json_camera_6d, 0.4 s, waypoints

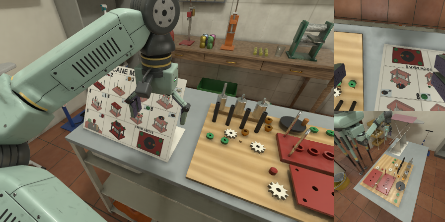R -22 18 427, 0 79 61, -95 -19 25, 120. Base. Head 18 38. Camera 502, 0 -79 -61
{"arm": {"position": [-0.022, 0.018, 0.427], "rotation": [-0.312, 0.584, -0.750, -0.950, -0.191, 0.247], "gripper": 0.120}, "base": [0.000, 0.000, 0.000], "head": [0.317, 0.661]}

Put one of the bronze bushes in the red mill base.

{"arm": {"position": [-0.021, 0.018, 0.426], "rotation": [-0.312, 0.583, -0.750, -0.950, -0.192, 0.246], "gripper": 0.120}, "base": [0.007, -0.062, 0.061], "head": [0.317, 0.660]}
